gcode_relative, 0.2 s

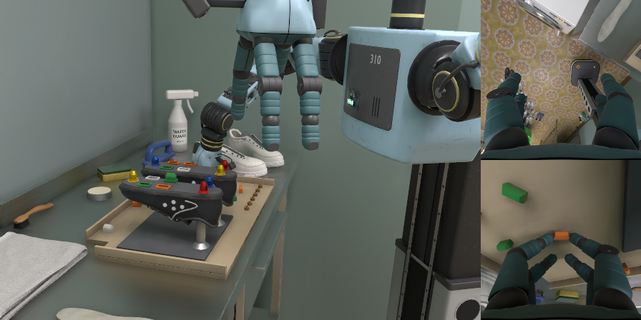R 368 -424 944, 15 -21 -97, 78 62 -2, 20, tips 18 -17 131, 19 19 131, -19 14 130, -19 -14 130. L 429 387 1312, 0 0 -100, 0 -100 0, 112, tips 19 66 131, 19 -66 131, -19 -66 131, -19 66 131. Base. Camera 574 853 1413, -23 -93 -28, -97 23 3

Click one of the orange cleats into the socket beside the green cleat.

T1 G91 G1 X-0.4 Y0.4 Z-0.5 A4.2 B2.8 C0.1 S15.9
T1 M100 (index) 0.0 1.0 0.3
T1 M100 (ring) 0.0 -1.1 0.7
T2 G91 G1 X0.4 Y-0.4 Z0.0
